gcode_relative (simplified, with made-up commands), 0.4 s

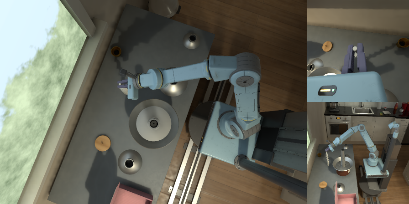R 693 23 1027, 82 30 -49, 34 -94 0, 8. Base. Camera 492 143 1950, 3 -10 -99, -94 -33 0

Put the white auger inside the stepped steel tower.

G91 G1 X-5.2 Y3.3 Z32.9 A0.0 B-0.1 C0.4 S0.0
